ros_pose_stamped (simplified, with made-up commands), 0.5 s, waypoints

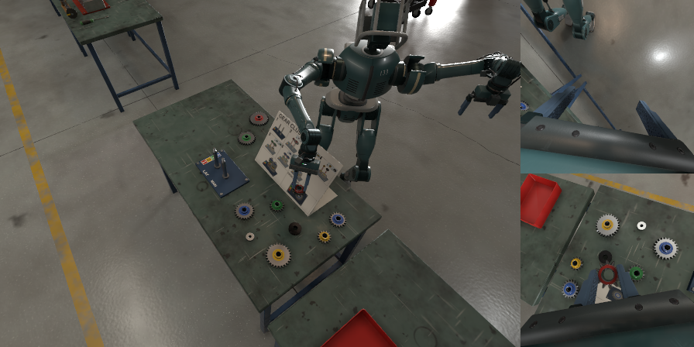R 709 -270 232, 49 -8 -87, -15 -99 0, 34. L 336 416 379, -1 -1 -100, 0 100 -1, 110. Base. Camera 1397 -315 1213, -59 -10 -80, -15 99 -1
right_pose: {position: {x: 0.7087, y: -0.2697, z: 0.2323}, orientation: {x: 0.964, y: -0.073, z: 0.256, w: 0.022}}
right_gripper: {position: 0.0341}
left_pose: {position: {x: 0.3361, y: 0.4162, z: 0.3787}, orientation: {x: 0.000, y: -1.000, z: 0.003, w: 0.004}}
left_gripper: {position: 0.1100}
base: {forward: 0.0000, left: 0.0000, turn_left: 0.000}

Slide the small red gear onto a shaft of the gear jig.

right_pose: {position: {x: 0.7147, y: -0.3395, z: 0.2101}, orientation: {x: 0.964, y: -0.064, z: 0.257, w: 0.024}}
right_gripper: {position: 0.0003}
left_pose: {position: {x: 0.3358, y: 0.4163, z: 0.3788}, orientation: {x: 0.000, y: -1.000, z: 0.003, w: 0.004}}
